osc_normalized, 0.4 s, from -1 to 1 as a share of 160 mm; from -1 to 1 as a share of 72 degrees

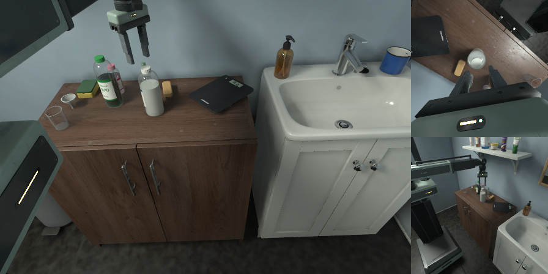R 174 702 220, -1 0 -100, -66 -75 1, 52. Camera 389 -64 587, -1 72 -69, 100 -2 -4

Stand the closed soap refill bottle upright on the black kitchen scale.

[0.089, -0.040, 0.001, 0.000, 0.000, 0.000, 0.06]
